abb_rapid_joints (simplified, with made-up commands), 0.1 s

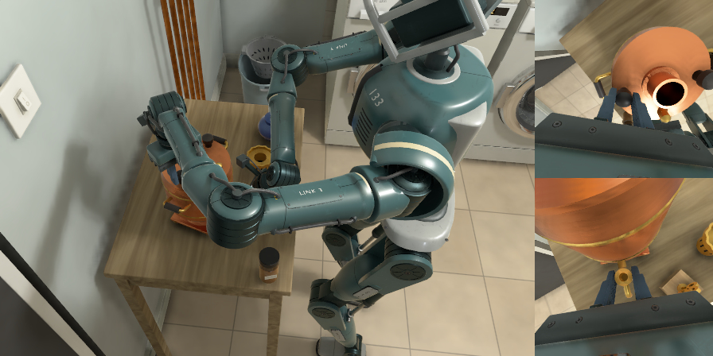R joints 78 -15 -107 87 -131 90 117, 391 137 109, 54 -8 -84, -15 -99 0, 27. L joints 101 37 -101 88 99 -86 -165, 514 184 245, 0 0 -100, -57 -82 0, 27. Torso joints 443. Base. Camera 160 772 1074, 15 -60 -79, -96 -26 2
T_ROB_R: MoveAbsJ [77.9,-14.8,-107.0,87.4,-131.2,90.5,117.5], v10, fine, tool0;
T_ROB_R: g_MoveTo 27.0;
T_ROB_L: MoveAbsJ [100.8,36.8,-101.4,87.6,98.9,-85.6,-165.4], v10, fine, tool0;
T_ROB_L: g_MoveTo 26.8;
Set_torso [442.8];
Set_base [0.0,0.0,0.0];

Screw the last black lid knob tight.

T_ROB_R: g_MoveTo 23.0;
T_ROB_L: MoveAbsJ [100.2,36.9,-101.4,87.7,98.4,-85.3,-168.2], v30, fine, tool0;
T_ROB_L: g_MoveTo 23.5;
Set_base [-0.1,0.1,0.0];
